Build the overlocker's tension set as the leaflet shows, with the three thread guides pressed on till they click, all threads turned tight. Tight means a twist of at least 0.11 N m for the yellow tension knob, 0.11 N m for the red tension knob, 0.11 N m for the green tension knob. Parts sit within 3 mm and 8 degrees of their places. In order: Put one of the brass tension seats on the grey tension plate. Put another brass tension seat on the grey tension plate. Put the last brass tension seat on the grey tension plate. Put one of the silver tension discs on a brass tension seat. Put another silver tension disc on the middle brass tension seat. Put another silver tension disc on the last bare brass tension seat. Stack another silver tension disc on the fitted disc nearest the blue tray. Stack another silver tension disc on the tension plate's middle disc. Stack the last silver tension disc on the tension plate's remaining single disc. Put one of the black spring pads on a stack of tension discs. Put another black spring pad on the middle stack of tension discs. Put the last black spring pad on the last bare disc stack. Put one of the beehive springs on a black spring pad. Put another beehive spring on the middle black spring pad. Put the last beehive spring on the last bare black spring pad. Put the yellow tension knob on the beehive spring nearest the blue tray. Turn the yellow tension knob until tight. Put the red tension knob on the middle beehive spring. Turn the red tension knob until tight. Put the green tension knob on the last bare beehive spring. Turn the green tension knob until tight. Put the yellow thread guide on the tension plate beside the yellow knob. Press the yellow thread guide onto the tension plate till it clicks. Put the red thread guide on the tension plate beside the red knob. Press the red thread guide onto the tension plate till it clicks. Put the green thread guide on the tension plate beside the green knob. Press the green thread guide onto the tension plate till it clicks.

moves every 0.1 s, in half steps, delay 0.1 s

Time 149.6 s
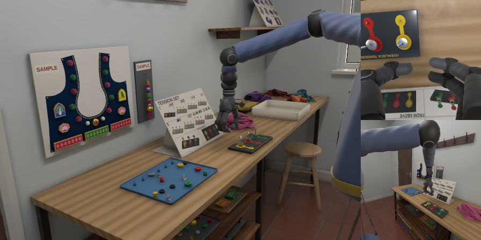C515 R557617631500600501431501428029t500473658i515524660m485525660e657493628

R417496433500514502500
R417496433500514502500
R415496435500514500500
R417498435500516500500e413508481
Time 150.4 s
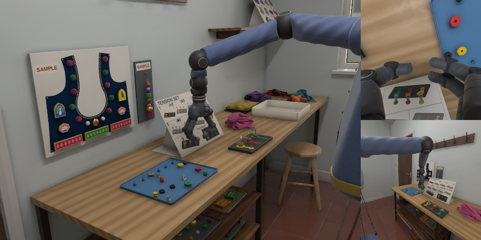C515 R517617601500600500415501447029t500473658i515524660m485525660e619494620

R417496433500514502500e413502461
R417498433500514502500e408488452
R415496433500514502500e408490448
R417498433500514500500e414506449
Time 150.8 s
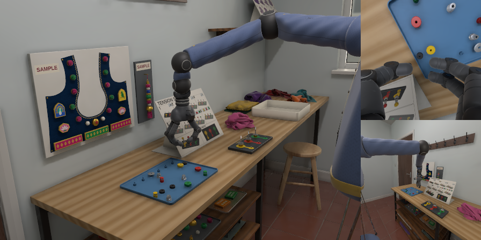C515 R499617587500600500410500457029t500473658i515524660m485525660e599493611

R417502433500514500500e416518447
R417506433500512502500
R421512435502510502500
R427522440502510502500
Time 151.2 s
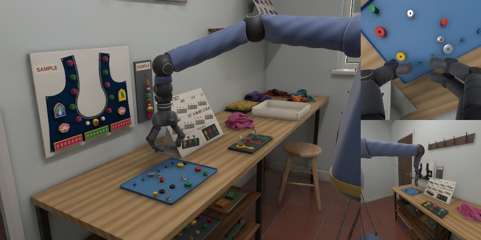C515 R482618574501600500406500465029t500473658i515524660m485525660e580495599

R434530446500508502500e436534447
R453538460500506502500
R470536473502504502500
R485532487
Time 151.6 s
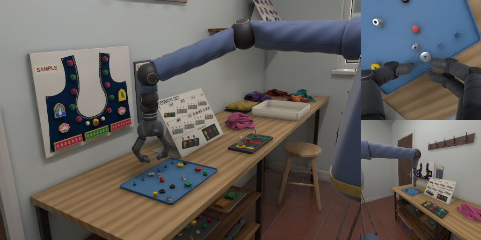C515 R467626563501600500404500472029t500473658i515525660m485525660e567502588

R495522494
R500510496
hold
R500498498
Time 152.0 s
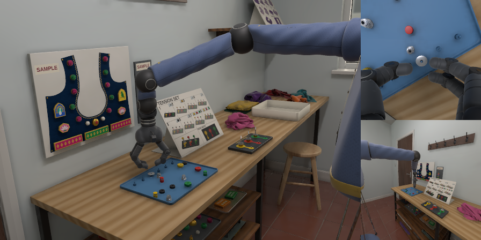C515 R466631561500600500404500472029t500473658i515525660m485525660e564506586

R500498498
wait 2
R502498498
hold
R502498498
